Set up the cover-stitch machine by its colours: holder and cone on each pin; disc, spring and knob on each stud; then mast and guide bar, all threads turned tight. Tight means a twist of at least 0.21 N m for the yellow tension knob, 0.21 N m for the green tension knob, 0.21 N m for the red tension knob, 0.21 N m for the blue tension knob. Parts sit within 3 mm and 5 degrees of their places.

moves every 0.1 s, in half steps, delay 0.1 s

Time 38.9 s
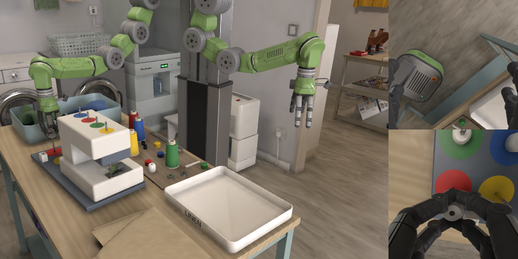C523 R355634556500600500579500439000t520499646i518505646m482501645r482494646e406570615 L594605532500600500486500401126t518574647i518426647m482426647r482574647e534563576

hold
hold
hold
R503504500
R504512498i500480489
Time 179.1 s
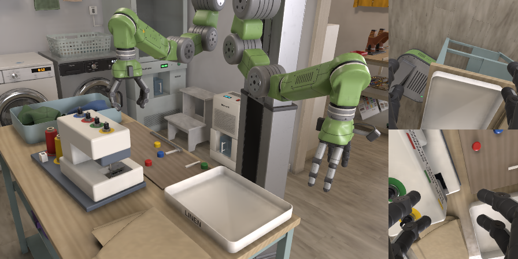C523 R445590513500600500590500543062t518456647i518534646m482535647r482466647e485556575 L584605434500600500439500421126t518574647i518426647m482426647r482574647e554564501

R523542548502492501500t500511500i500488500m500488500r500512500
R522544547503492500500t500512500i500489500m500488500r500512500
R521546544500494500500t500512500i500495500m500495500r500505500
R520550543500494500500t500512500i500496500m500495500r500505500
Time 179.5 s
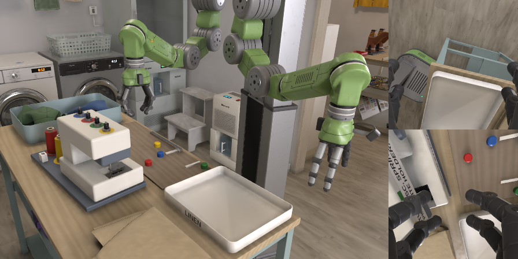C523 R450599523500600500588500547034t518470647i518520647m482521647r482480647e491565585 L584605434500600500439500421126t518574647i518426647m482426647r482574647e554564501

R520550543501494498500t500509500i500499500m500499500r500501500
R520548543501494498500t500504499i500491498m500490498r500510498
R520550543500494500500t500502500i500499500m500498500r500501500
R518552542500492500500t500503499i500497499m500497499r500503499
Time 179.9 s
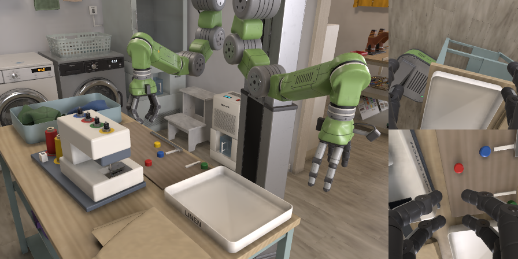C523 R454610532500600500586500551019t518480646i518515646m482516646r482485646e496573593 L584605434500600500439500421126t518574647i518426647m482426647r482574647e554564501

R519550540500492500500t500510497i500489496m500489496r500511496
R519550540500494500500t500500501i500501500m500501500r500499500
R518552542500494500500t500499502i500505502r500495502
R516552541500494500500t500497502
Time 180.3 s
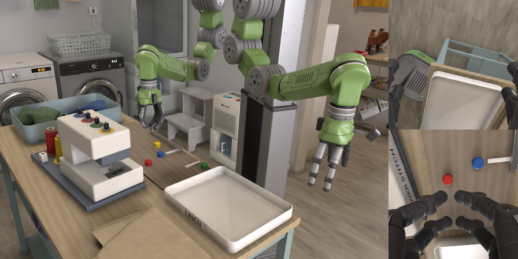C523 R458622541500600500583500556011t518484646i518511645m482512645r482489645e502580602 L584605434500600500439500421126t518574647i518426647m482426647r482574647e554564501

R518550539500494500500r500496501
R518550539500494500500m500502501
R516550538
R515546532500498500500
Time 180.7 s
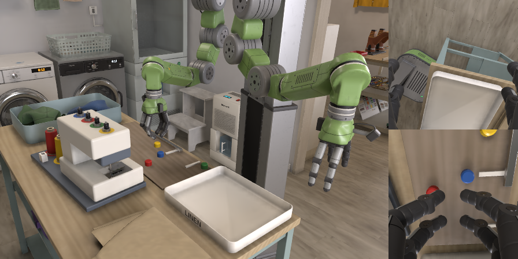C523 R461633549500600500580500560018t518483647i518517647m482517646r482483647e507584611 L584605434500600500439500421126t518574647i518426647m482426647r482574647e554564501

R513542528500498500500
R510534523
R508528519
R505522514
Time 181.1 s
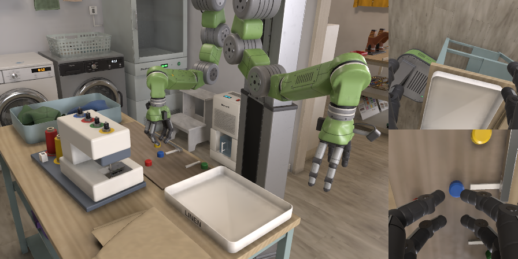C523 R464641554501600500580500560018t518483647i518517647m482517647r482483647e510585614 L584605434500600500439500421126t518574647i518426647m482426647r482574647e554564501

R502516507
hold
hold
Re502462504
